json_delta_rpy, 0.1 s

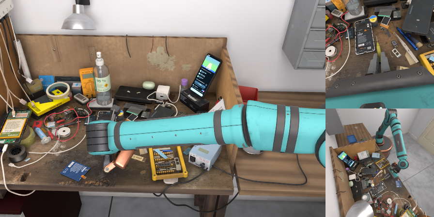R 458 859 41, 71 2 -71, 4 -100 0, 8. Camera -267 688 745, 79 2 -62, 3 -100 1

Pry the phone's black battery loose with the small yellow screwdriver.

{"arm": {"grip": 0.00}}
